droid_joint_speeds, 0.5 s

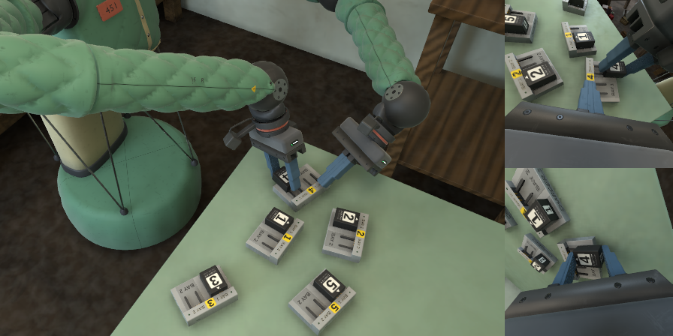R joints -47 137 41 123 84 -62 8, 711 -252 27, 34 -15 -93, -85 38 -38, 48. L joints 81 12 -77 75 124 -74 113, 787 -230 40, -44 -65 -62, -83 56 -1, 0. Torso joints 443. Camera 897 -807 795, -26 56 -78, 90 44 1

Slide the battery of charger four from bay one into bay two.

[-0.01, -0.01, 0.02, 0.00, -0.01, -0.02, 0.00, 0.66, 0.04, 0.01, 0.03, 0.03, 0.01, -0.02, 0.05, 1.00, 0.002]
